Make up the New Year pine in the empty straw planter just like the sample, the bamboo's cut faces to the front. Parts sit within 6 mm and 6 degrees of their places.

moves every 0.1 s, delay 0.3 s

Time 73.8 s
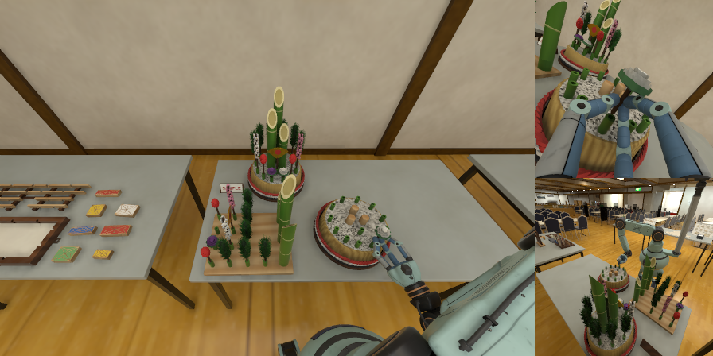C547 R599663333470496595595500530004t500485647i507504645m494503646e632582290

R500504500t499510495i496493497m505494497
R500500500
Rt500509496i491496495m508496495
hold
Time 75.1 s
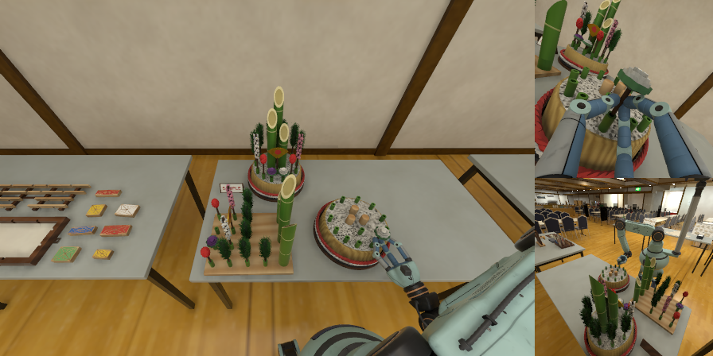C547 R599664333470496595595500530003t500485647i507504646m494504646e632583290

R500503500
R500504500
R500504500
R500504500
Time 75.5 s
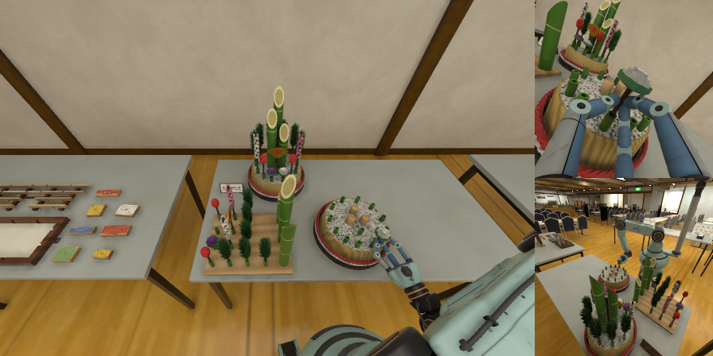C547 R599664332470496595595500530003t500485647i507504646m494504646e633583289

R500504500
R500504500
R500504500
hold
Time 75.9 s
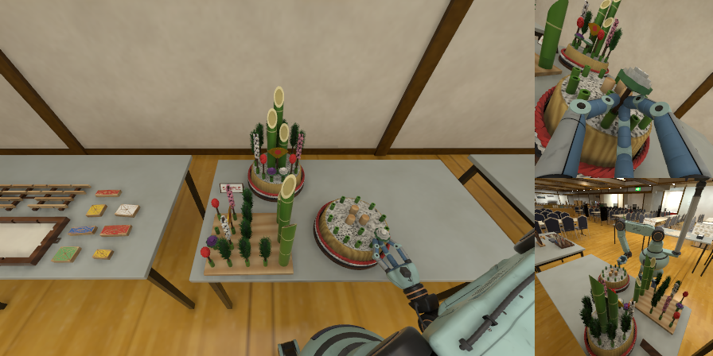C547 R599666332470496595595500530003t500485647i507504646m494504646e633585289

Rt500506497i494496496m505496496
Ri495496497m504496497
hold
Rt500497499
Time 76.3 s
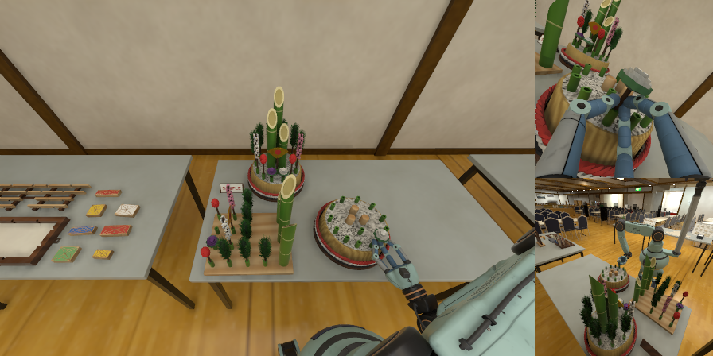C547 R599667332470495595595500530003t500485647i507504646m495504646e633586289

hold
Rt500497499i494497497
Rt500496499
hold
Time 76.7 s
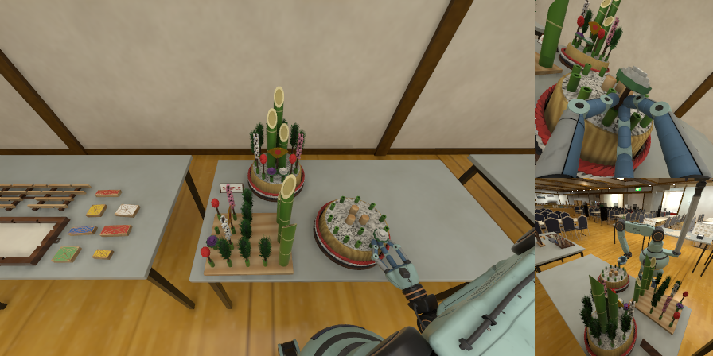C547 R599667332470496595595500530005t500482646i507503646m495504645e633586289

Rt500496500
Rt500498501
Rt500500501
hold
